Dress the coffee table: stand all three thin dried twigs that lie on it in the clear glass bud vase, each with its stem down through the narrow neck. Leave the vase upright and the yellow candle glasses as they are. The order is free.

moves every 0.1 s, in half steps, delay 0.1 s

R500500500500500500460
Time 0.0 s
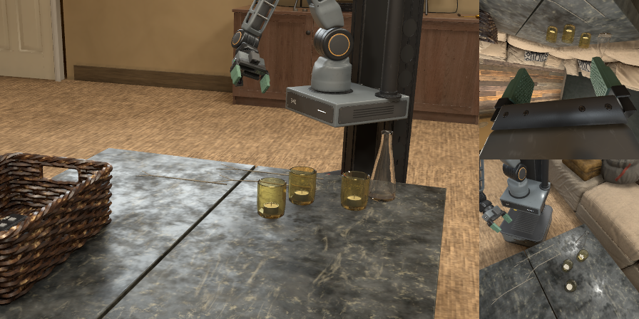C517 R513596766509557418589533533094e553497815

R501508491502494499460
R503520477506486498460
R505536461508476494500
R506550448512468493460
R507562434514460492460
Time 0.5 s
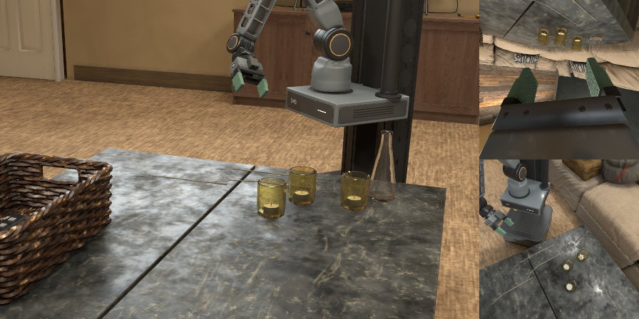C517 R513602760521560423584529546076e549500812

R510570426515456489460
R513574423515454489466
R513574423517454493500
R514574425517456495500
R513576427516456496500
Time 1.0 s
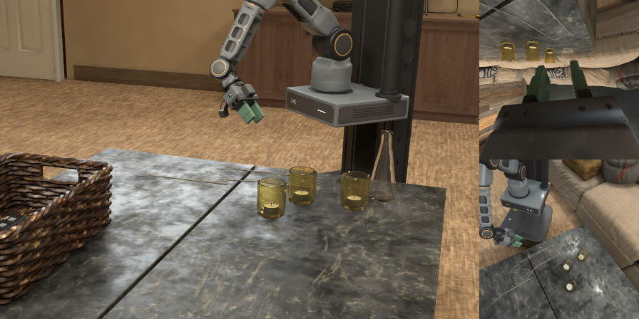C517 R516620740554567448560513579031e533517793

R513574434514460498500
R511568443515464500500
R509554459512474502500
R505544476508484503500
R502526488503492503500
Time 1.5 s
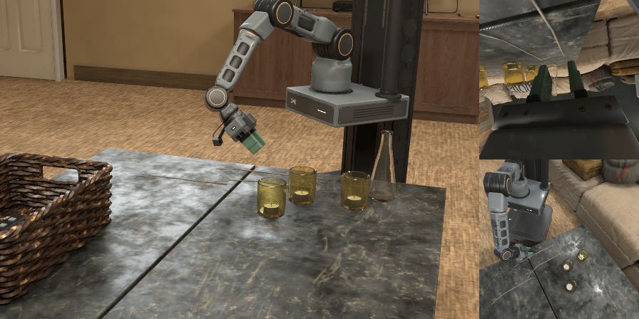C517 R519638725567571477532500595029e529540774

R500512496
hold
hold
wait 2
R506510500
R513524499
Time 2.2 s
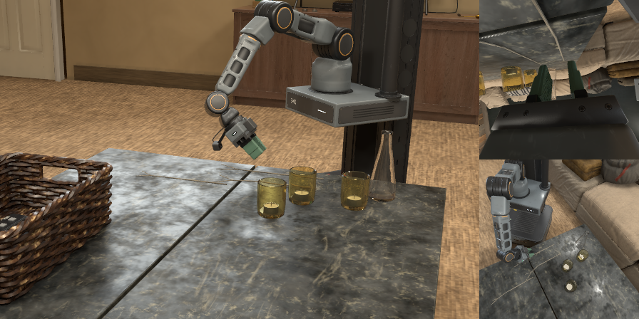C517 R519640724567572479530500595029e529543772

R514536498
R513538499
R508534499
R504526500
R500522500
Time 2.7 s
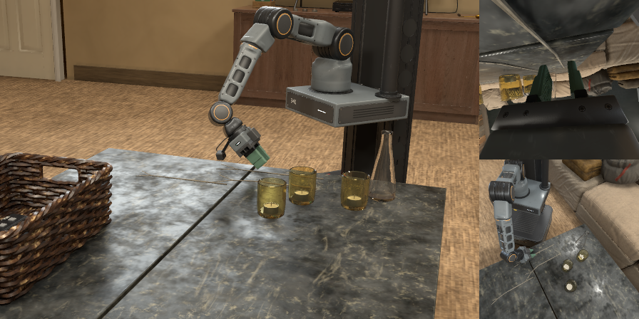C517 R522649724567571479530500596029e529549770

R500518500
R500510500
hold
hold
R500504500500502500496
hold
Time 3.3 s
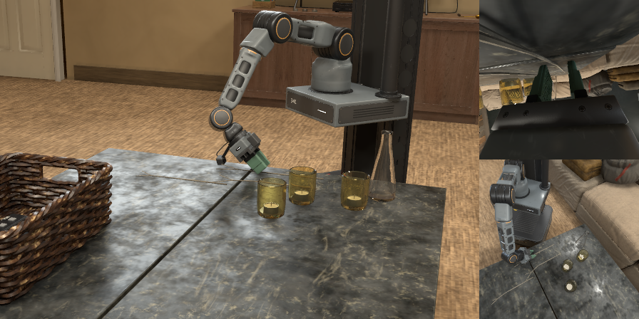C517 R522652724567571479530500595028e529551770

hold
R501504502502500499496
hold
R502504504500500500496
hold
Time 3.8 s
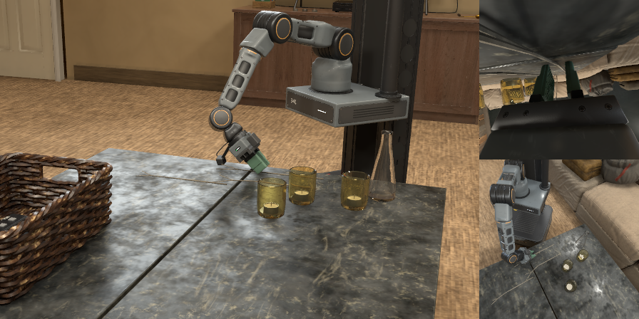C517 R522652723567571478531500595018e529551770

R502504504503500501496
hold
R501504502500498500496
hold
R501504502502500499497
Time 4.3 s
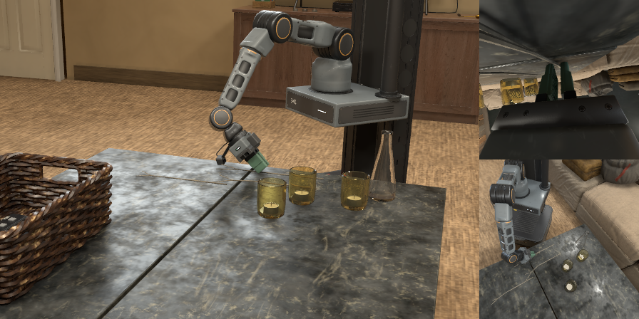C517 R522652723567571479530501595009e529551770

hold
R500504500500500500497
hold
hold
R501504502502500499505
hold
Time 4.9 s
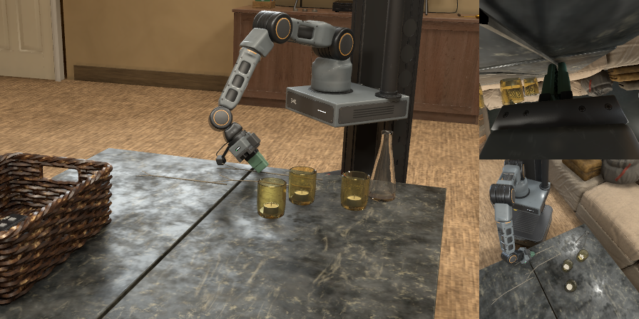C517 R522652723567571479530500595002e529551770

hold
hold
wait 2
R511484495497496503500
R522462486493490509500
R534436473487482516500
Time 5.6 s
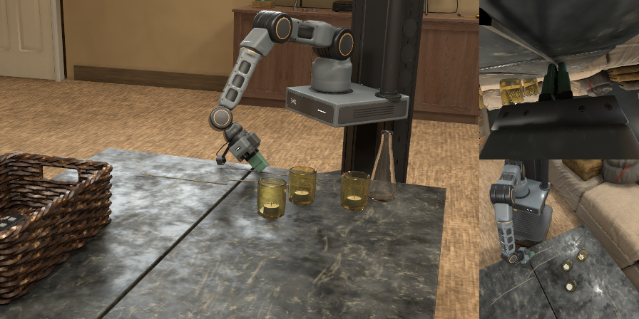C517 R522651723567572479529501596003e529550770

R544422464484476520500
R549410457481474523500
R551406452479472526500
R555402451478472531500
R556402452479474533500
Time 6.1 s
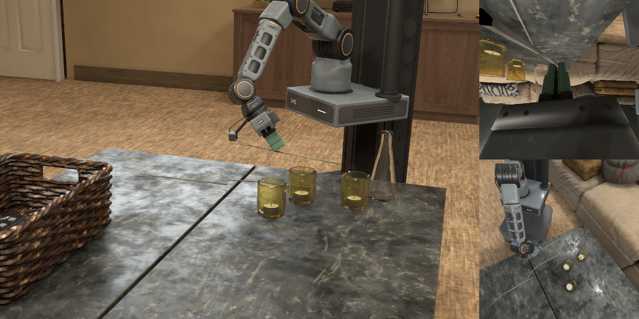C517 R534630713556581481507519598003e543529768

R556402452477474533500
R559406454477472533500
R563406454476470536500
R564406456475470539500
R567406459475470539500
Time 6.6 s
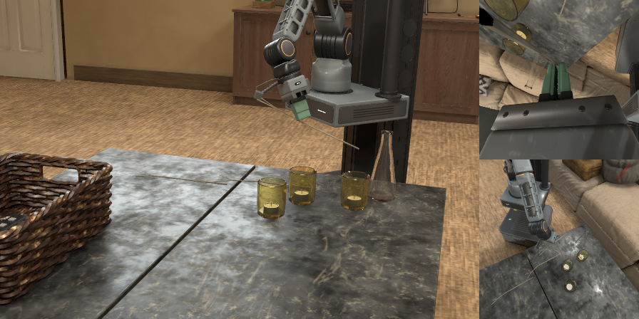C517 R549605700533591474473535590003e563510775

R569406462474470537500
R570404466474468537500
R569402469474466537500
R570402470474466537500
R568402471473468540500
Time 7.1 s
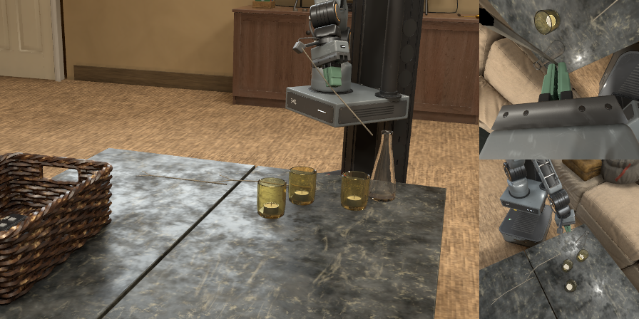C517 R568579690509591459436537568003e578499786

R569406473476470541500
R570414475476470541500
R571432472479468542500
R570452470481468543500
R566480470486470539500
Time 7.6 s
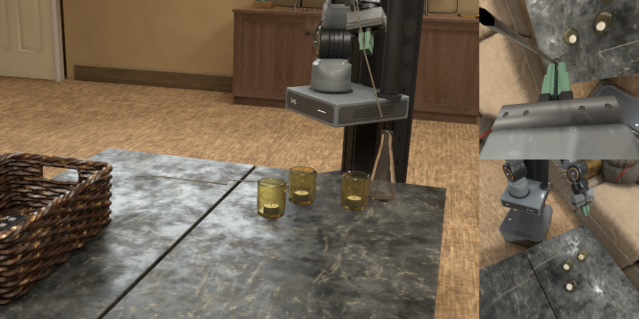C517 R586555683491580441410519539003e586495794

R558500473490474533500
R546514476495478524500
R533520480498484516500
R515514489499492507500
hold
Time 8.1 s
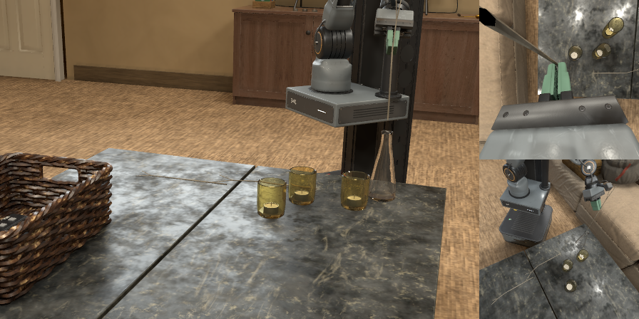C517 R600555676485572432402495517003e592497790

hold
R500500500500500500500
hold
R500504500
R497516499
R497530497
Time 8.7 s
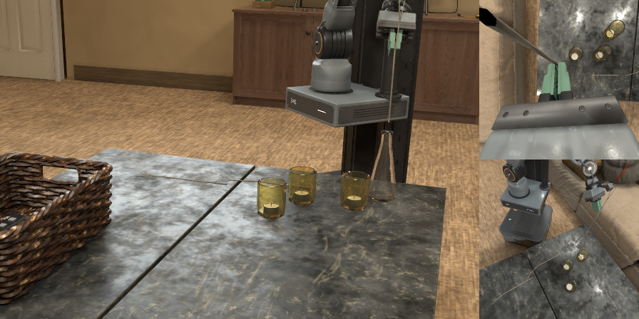C517 R601556675485571432401494516003e592498789

R497540499
R500544500
R501554502
R500566500503500501500
R499580498504500500500
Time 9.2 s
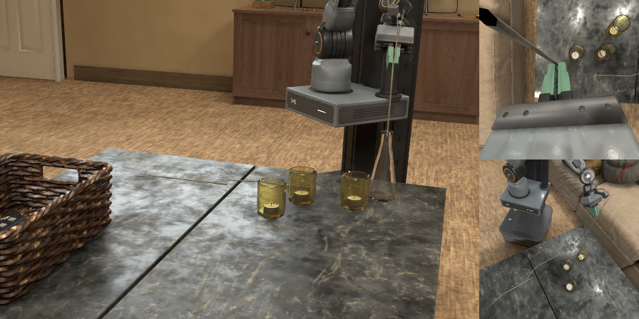C517 R600567675485571432401494516003e593499786

R501588497506500500500
R502592499506500500500
R501590502507500501500
R500584504
R500574506
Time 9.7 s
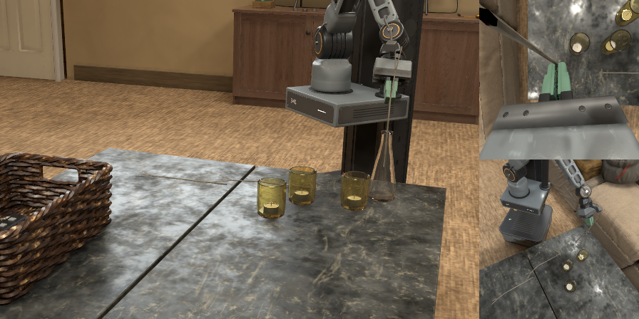C517 R600590675484575436402493516003e595506776

R500558506502500499500
R500542504
R499522503
hold
hold
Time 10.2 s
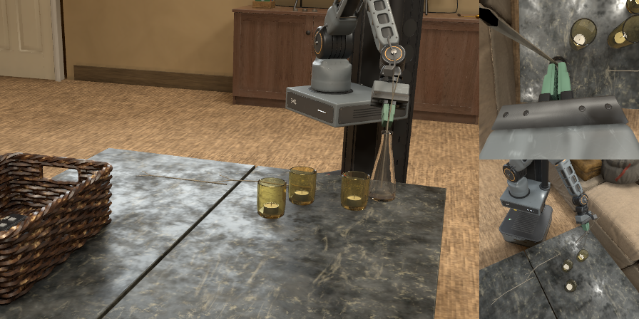C517 R601604676484576437402493516003e596511770

hold
hold
R500498500500500500516
hold
R500498500
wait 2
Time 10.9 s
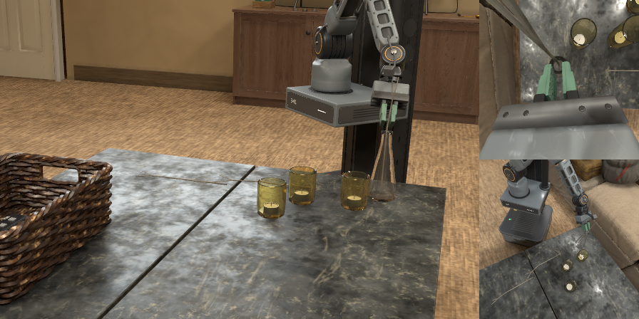C517 R601603676484576437401493516018e596511770

hold
hold
hold
R491494521502504499510
R479490543504512500500
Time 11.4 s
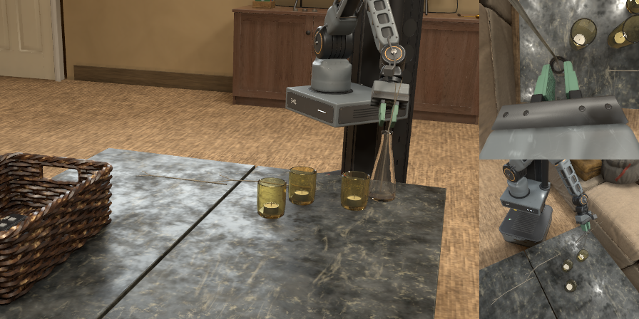C517 R601603676484576437402493516019e596511770

R454494556510524502500
R430504560516536502500
R411512551522544501500
R405518538525548502500
R402530524529548501500
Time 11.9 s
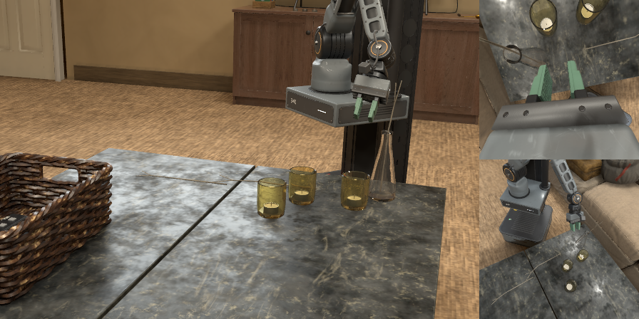C517 R584604690468583454410488542029e593506776

R400534514530548498500
R398538510530548494500
R401540512528548490500
R401542513528546484500
R405542516526542478500
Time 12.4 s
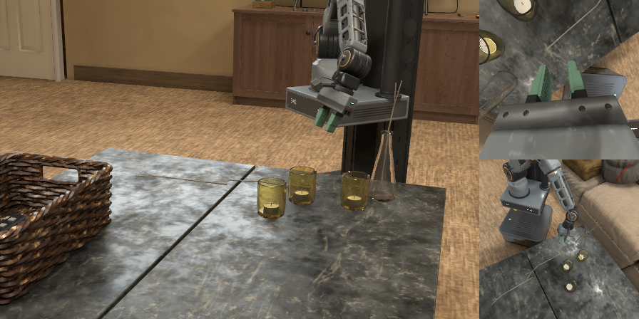C517 R558613694462592494435477572029e583514765

R410540518523540473500
R415540519520540470500
R416540516516540465500
R417540513512538462500
R418538511507538460500
